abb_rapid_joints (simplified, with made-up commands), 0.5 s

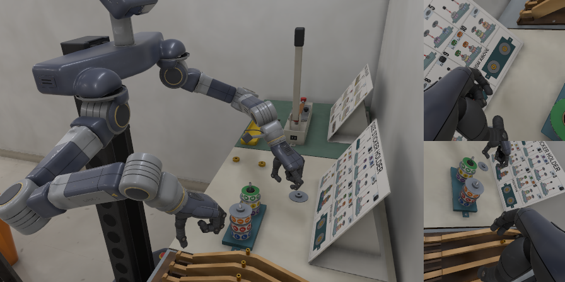R joints 91 71 -73 99 101 -84 -48, 396 -363 182, 0 0 -100, 60 80 0, 65, tips 15 7 125, 24 87 125, 6 87 125, -10 40 66, -21 39 60. L joints 23 64 -79 88 45 -67 31, 540 -7 102, 0 0 -100, -85 52 0, 23, tips 16 -20 107, 17 -73 108, 6 -44 74, -10 -41 65, -22 -39 60. Torso joints 590. Base. Camera 637 -874 697, -32 83 -45, 94 34 -5
T_ROB_R: MoveAbsJ [90.9,71.1,-72.8,99.0,100.9,-84.3,-47.7], v10, fine, tool0;
T_ROB_R: g_MoveTo 64.8;
T_ROB_R: Set_thumb [14.9,6.8,124.5];
T_ROB_R: Set_index [24.0,86.5,125.3];
T_ROB_R: Set_middle [6.5,86.7,125.4];
T_ROB_R: Set_ring [-9.8,40.4,65.8];
T_ROB_R: Set_little [-21.1,38.9,59.5];
T_ROB_L: MoveAbsJ [22.7,63.6,-78.5,88.0,44.5,-66.9,31.0], v10, fine, tool0;
T_ROB_L: g_MoveTo 23.5;
T_ROB_L: Set_thumb [16.3,-20.0,106.6];
T_ROB_L: Set_index [16.7,-73.1,107.9];
T_ROB_L: Set_middle [6.4,-43.8,74.0];
T_ROB_L: Set_ring [-9.6,-40.7,65.3];
T_ROB_L: Set_little [-21.6,-39.2,59.8];
Set_torso [589.5];
Set_base [0.0,0.0,0.0];

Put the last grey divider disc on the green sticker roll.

T_ROB_R: MoveAbsJ [90.9,71.1,-72.8,98.9,100.9,-84.3,-47.8], v10, fine, tool0;
T_ROB_R: Set_thumb [14.9,6.6,124.5];
T_ROB_R: Set_index [24.0,86.1,125.4];
T_ROB_R: Set_middle [6.4,86.9,125.4];
T_ROB_R: Set_ring [-9.8,40.4,65.3];
T_ROB_R: Set_little [-20.9,38.8,59.6];
T_ROB_L: MoveAbsJ [33.7,57.7,-82.5,83.1,42.4,-58.1,24.1], v300, fine, tool0;
T_ROB_L: Set_thumb [16.0,-19.9,106.9];
T_ROB_L: Set_index [16.7,-73.1,107.8];
T_ROB_L: Set_middle [6.4,-43.8,73.6];
T_ROB_L: Set_ring [-9.6,-40.3,65.7];
T_ROB_L: Set_little [-21.2,-38.9,59.5];
Set_base [-0.2,0.2,0.0];
